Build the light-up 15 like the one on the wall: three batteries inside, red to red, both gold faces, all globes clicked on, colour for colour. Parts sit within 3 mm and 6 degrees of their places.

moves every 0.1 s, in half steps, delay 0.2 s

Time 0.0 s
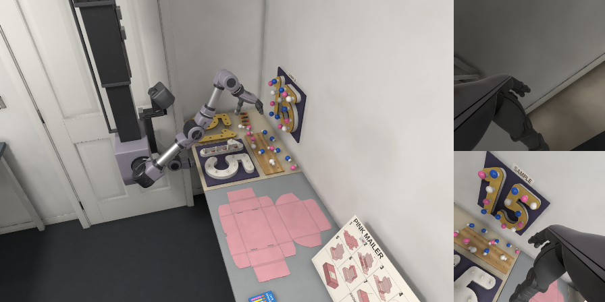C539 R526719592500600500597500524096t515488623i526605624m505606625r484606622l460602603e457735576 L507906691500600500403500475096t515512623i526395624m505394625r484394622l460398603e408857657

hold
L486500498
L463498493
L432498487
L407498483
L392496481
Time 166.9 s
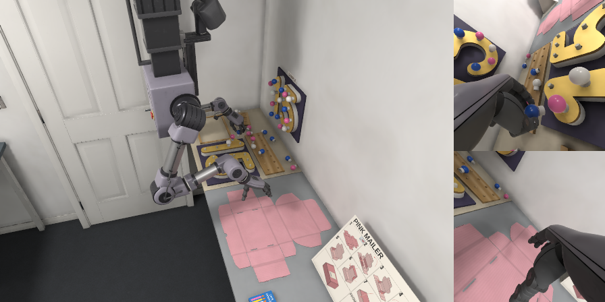C539 R530782508504599489593500538096t515488623i526605624m505606625r484606622l460602603e429747484 L517800663523595520419508558022t515471624i522434625m505434625r488457556l472460551e412753638

L501492462531510479500
L498494460532510481500
L500496460532510481500
L500500458531510479500
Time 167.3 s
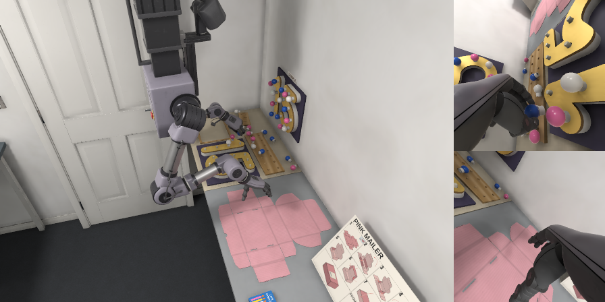C539 R530782508504599489593500538096t515488623i526605624m505606625r484606622l460602603e429747484 L517798657537586535424506564022t515471624i522434625m505434625r488457556l472460551e409754626

L500504456529510480500
L499512464524508486500
L501516476517504492500
L502514488507502495500
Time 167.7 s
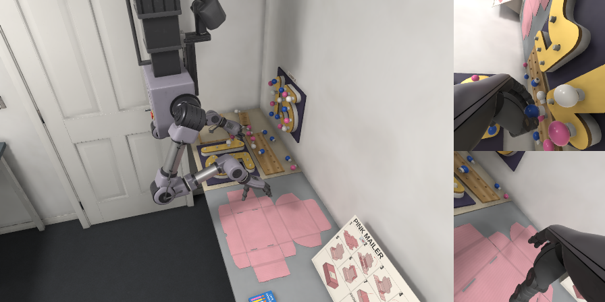C539 R530782508504599489593500538096t515488623i526605624m505606625r484606622l460602603e429747484 L518798648552569551429501571022t515471624i522434625m505434625r488457556l472460551e406754605

L501510496t503482494l500499500
hold
hold
hold
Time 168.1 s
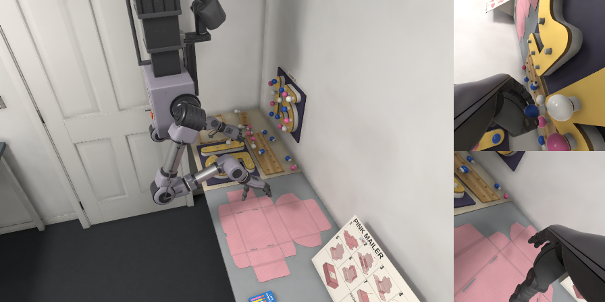C539 R530782508504599489593500538096t515488623i526605624m505606625r484606622l460602603e429747484 L518800646555564554430500572022t515471624i522434625m505434625r488457556l472460551e406754602

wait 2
L498500500500500498500
L498500498499500494500
L496502499499500492500
L496502499499500490500
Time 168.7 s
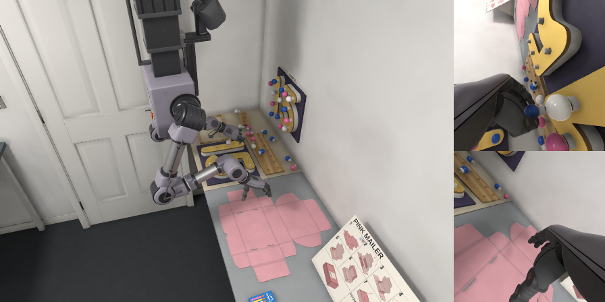C539 R530782508504599489593500538096t515488623i526605624m505606625r484606622l460602603e429747484 L518800646555564553430501572022t516471624i522434625m505434625r488457556l472459551e405753603

L498502498499500492500
L498504498
L500506500
L500506500
